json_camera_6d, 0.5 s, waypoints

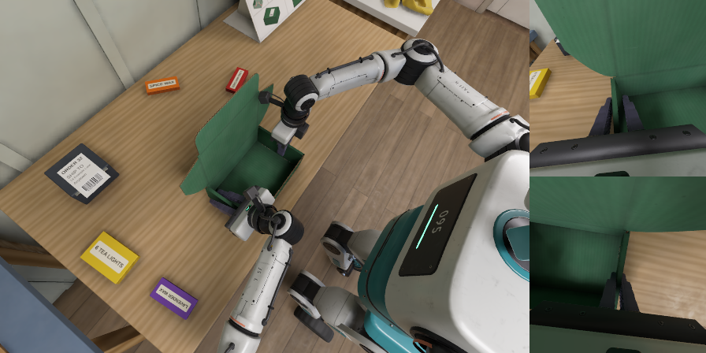R 56 -85 807, -9 39 92, 56 -74 37, 9. L -131 63 730, -68 -18 71, 57 -74 36, 25. Base. Camera 743, 9 -39 -92
{"right": {"position": [0.056, -0.085, 0.807], "rotation": [-0.823, -0.548, 0.147, 0.560, -0.742, 0.369], "gripper": 0.009}, "left": {"position": [-0.131, 0.063, 0.730], "rotation": [-0.460, -0.645, -0.610, 0.566, -0.742, 0.358], "gripper": 0.025}, "base": [0.000, 0.000, 0.000]}

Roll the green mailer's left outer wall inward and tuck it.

{"right": {"position": [0.056, -0.086, 0.807], "rotation": [-0.820, -0.553, 0.149, 0.565, -0.739, 0.368], "gripper": 0.000}, "left": {"position": [-0.132, 0.064, 0.729], "rotation": [-0.480, -0.620, -0.620, 0.564, -0.760, 0.324], "gripper": 0.000}, "base": [0.000, 0.000, 0.000]}
